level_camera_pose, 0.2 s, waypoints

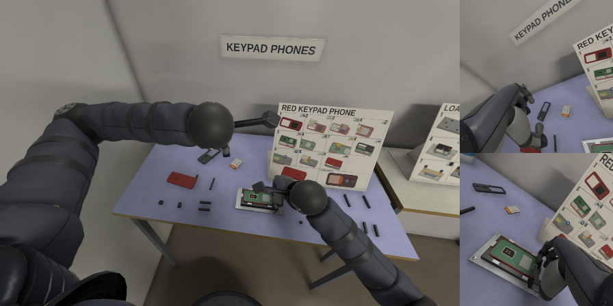R 145 527 307, -11 99 1, 15 0 99, 6, tips 18 32 106, 18 61 108, 6 44 68, -10 40 61, -21 40 55. L -12 330 371, 7 97 24, 12 23 -97, 28, tips 16 -17 107, 16 -77 108, 6 -44 74, -10 -40 66, -22 -39 59. Base. Head 17 45. Camera 553, 0 71 70, 100 0 0
R536632327489599501515500599006t500500500i500500500m500500500r500500500l500500500 L497583343507597524512523403028t500500500i500500500m500500500r500500500l500500500 B500500500 E500500

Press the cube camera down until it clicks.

R536631327489599501515500599005t500501500m500500504r500500503l501498503
